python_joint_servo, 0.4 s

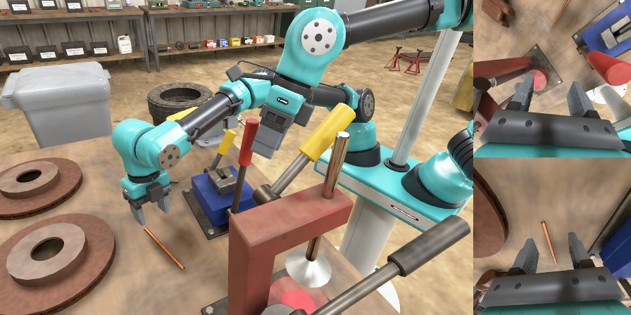R joints -5 65 39 -15 76 -86, 845 -234 64, 4 10 -99, -100 -7 -4, 53. L joints -34 37 81 -32 56 -15, 689 -24 296, 38 -5 -92, -82 -48 -31, 59. Camera 1022 272 562, -55 -62 -56, -76 65 3
right.servo_j([-0.086, 1.137, 0.673, -0.265, 1.324, -1.504])
right.gripper.move(0.053)
left.servo_j([-0.589, 0.647, 1.413, -0.552, 0.969, -0.268])
left.gripper.move(0.059)

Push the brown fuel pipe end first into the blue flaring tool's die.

right.servo_j([-0.080, 1.208, 0.588, -0.265, 1.336, -1.515])
right.gripper.move(0.024)
